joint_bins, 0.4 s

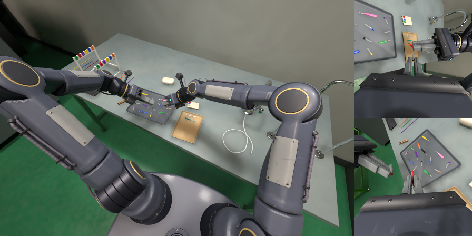R joints -18 61 27 81 -7 26 -19, 474 242 151, 4 71 -71, 81 -43 -39, 6. L joints 59 24 30 102 25 61 128, 433 298 179, 27 -74 -62, -19 -67 72, 6. Torso joints 513. Camera 40 26 715, 54 19 -82, 33 -94 0

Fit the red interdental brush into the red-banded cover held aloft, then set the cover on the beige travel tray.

182 119 168 159 165 121 131 12 127 122 141 186 172 103 148 11 128
